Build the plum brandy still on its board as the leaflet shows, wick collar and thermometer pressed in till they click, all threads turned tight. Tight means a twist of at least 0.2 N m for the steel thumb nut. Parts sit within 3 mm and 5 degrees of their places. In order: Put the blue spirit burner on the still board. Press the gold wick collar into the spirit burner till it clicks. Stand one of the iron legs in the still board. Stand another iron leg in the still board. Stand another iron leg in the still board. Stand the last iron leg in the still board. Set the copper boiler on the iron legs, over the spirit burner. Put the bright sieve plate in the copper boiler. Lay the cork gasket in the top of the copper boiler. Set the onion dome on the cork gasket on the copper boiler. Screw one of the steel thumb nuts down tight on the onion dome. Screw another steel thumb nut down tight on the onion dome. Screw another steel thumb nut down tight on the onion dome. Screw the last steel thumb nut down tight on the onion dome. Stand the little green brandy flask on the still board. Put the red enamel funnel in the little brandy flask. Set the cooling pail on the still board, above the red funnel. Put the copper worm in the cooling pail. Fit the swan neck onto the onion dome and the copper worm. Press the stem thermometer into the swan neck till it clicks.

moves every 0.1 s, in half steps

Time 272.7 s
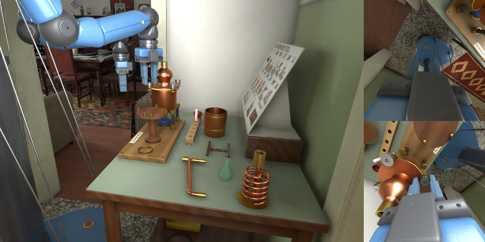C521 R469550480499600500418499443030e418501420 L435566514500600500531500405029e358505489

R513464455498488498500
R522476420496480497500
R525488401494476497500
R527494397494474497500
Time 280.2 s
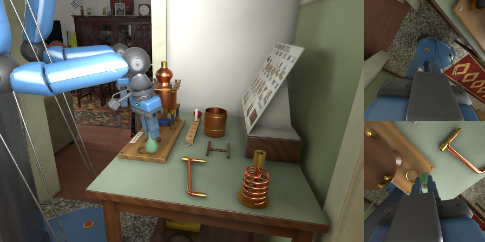C521 R477579422515598514570499429018e392527391 L434583514500600500531500405029e358522489

R461500561502480500500
R475500543500486500500
R487500522
hold
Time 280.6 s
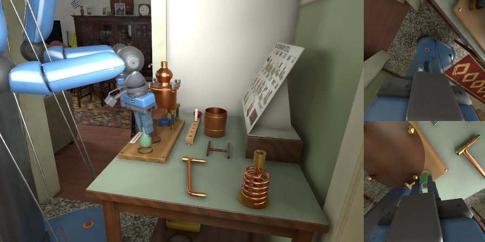C521 R472579429514598515576499435018e390527390 L435583514500600500531500405029e358522489

R500500500502500500500
hold
hold
R500512500
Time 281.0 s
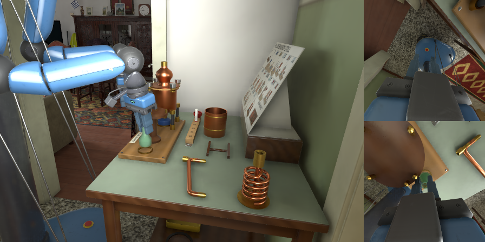C521 R472579429514598516576500435018e390527390 L435583514500600500531500405029e358522489

R498524500
R498528500
R500524500
R500512500
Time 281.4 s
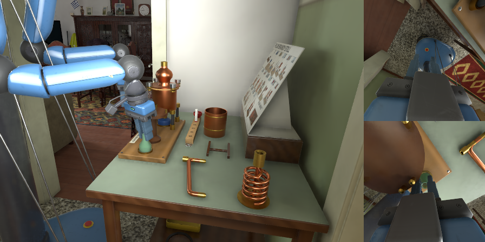C521 R472585429514598516576500435018e390527389 L435583514500600500531500405029e358522489

R500502500
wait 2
R500502500498500502510
hold
R500502500500500500500
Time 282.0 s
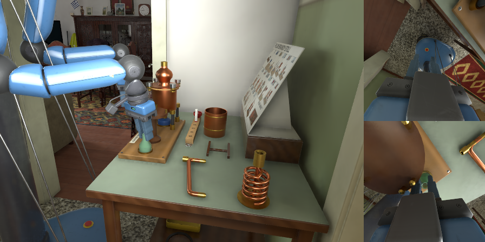C521 R472585429513598515576500435027e390527390 L434583514500600500531500405029e358522489

hold
R498490500 L502488500500498500500
R498472500 L506466503500494500500
R504456484500502500500 L521448509500488500525
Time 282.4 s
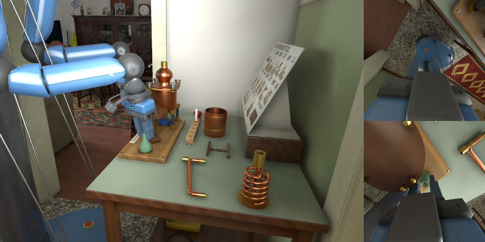C521 R471582429513598516576500435028e390527389 L435580514500600500533500406029e359522489

R512446459500508500500 L543440521500482500500
R522450434499516504500 L566446532500478500500
R530462420499526508500 L581464538500478502500
R541476413496536512500 L591482542500478502500
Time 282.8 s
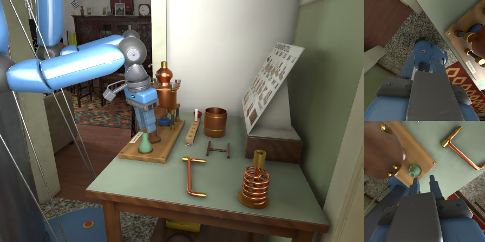C521 R476572417513598514568502426028e392527390 L448569520500600500547500412054e374526494

R549494412493548517500 L595492542500478500500
R555506415491556519500 L594496536500480500500
R558510420491560517500 L597498527500480500500
R561510418492558513500 L599500513502478498500
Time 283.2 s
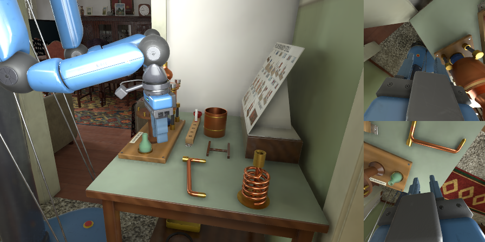C521 R487572398504600506533504406028e406526391 L469568528499600499561500420054e396527502

R559506418493554509500 L601500501502478498500
R557500415493550503500 L599498486500478500500
R555494415496542499500 L597498474500478498500
R550494419496534499500 L592500463500478498500
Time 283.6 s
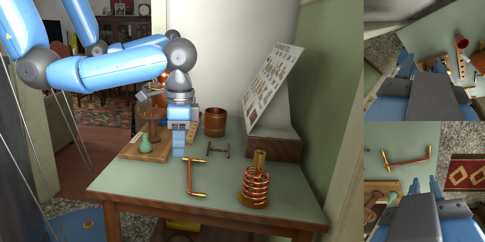C521 R500573380501600502496502400028e420523388 L491568525499600500573500432054e415522506

R547496428498526500500 L590500455500480498500
R539496443498518500500 L586508450500480498500
R528498460498512502500 L582520449500478500500
R518500476 L571536458498478500500
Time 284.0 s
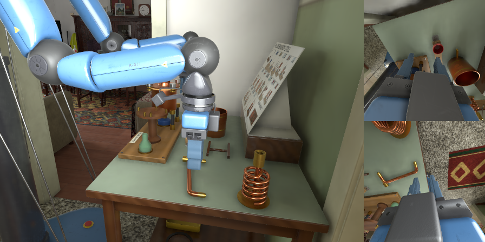C521 R509572367500600500480500402028e430519383 L510571515499600501583501445054e432515504

R507500491500502500500 L555552468498482498500
L533556481500486498500
L513546492500490498500
L503528496500494498500
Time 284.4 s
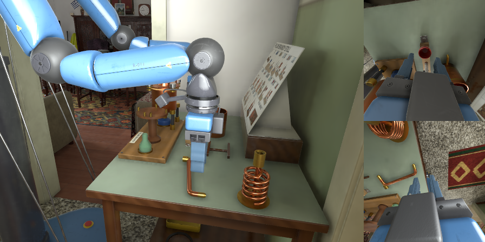C521 R510572366500600500479500402028e432518382 L519581510499600500589501455054e441509503

L500512500
hold
hold
L498500500
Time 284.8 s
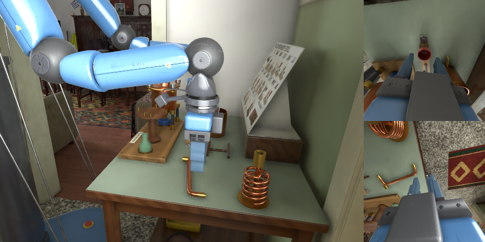C521 R510572366500600500480500402028e431518382 L519583510500600500590500456054e441509503

L498510500498498500500
L500530502
L502540502
L502536500
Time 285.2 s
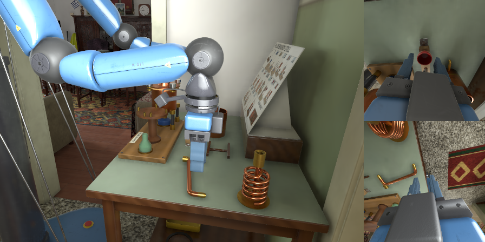C521 R509572366500600500480500402028e431518382 L519590510500600499590500457054e443508503

L500524500
L498512500
L500502500
hold
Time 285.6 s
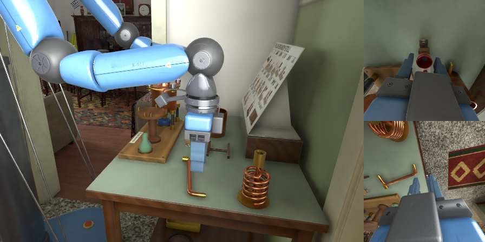C521 R509572366500600500480500402028e431518382 L519592510500600500590500457054e444507504

L500498500500500500496
hold
hold
hold
L500498500500500500496
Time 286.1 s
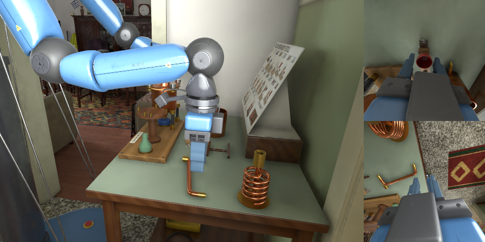C521 R510572366500600500480500402028e431518382 L519592510500600500590500457050e444507504

hold
L500500500500500500496
hold
L500500500500500500496
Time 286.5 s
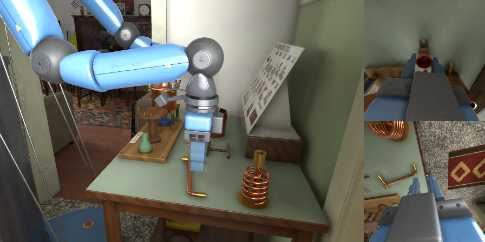C521 R509572366500600500480500402028e431518382 L519592510500600500590500457042e444506504

hold
L498498500500500500496
hold
hold
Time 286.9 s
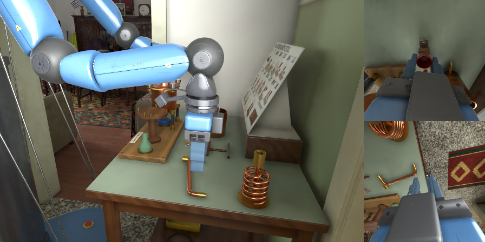C521 R509572366500600500480500402028e431518382 L519592510500600500590500457039e444507504

hold
L502478500
L503454496500502500500
L505430481500508498500
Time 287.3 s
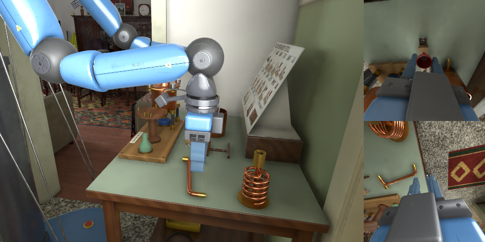C521 R510572366500600500480500402028e431518382 L520585509500600500589500455039e443508503

L508416461500514498500
L503414442500516500500
L491424426502514500500
L480440414502510500500
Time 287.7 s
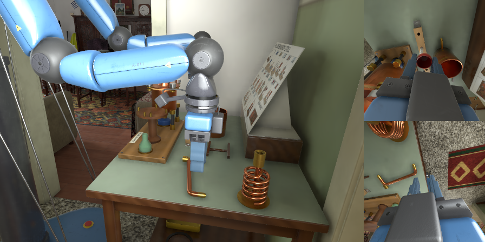C521 R509572366500600500480500402028e431518382 L519568496502600501584499446039e439511498

L471454407502508502500
L462466401502506502500
L458474401
L454482402500502500500
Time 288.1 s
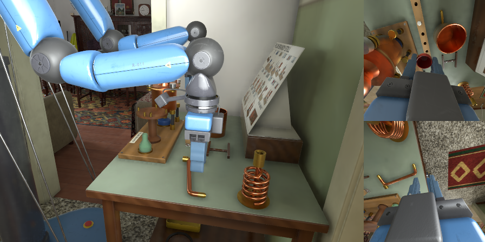C521 R510572366500600500480500402028e431518382 L511561474501600502582500443039e434514490

L454486404500502500500
L449490406500502502500
L447492405500502500500
L441496406498502500500
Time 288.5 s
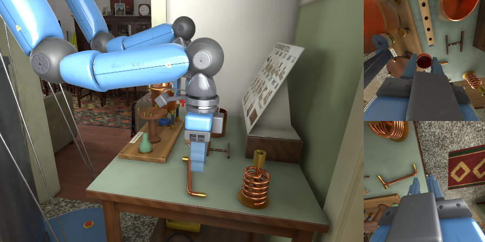C521 R510572366500600500480500402028e431518382 L500559453501600502581500442039e427516483

L439500406498504500500
L437502410498502500500
L434504413496502499500
L429508419494500501500
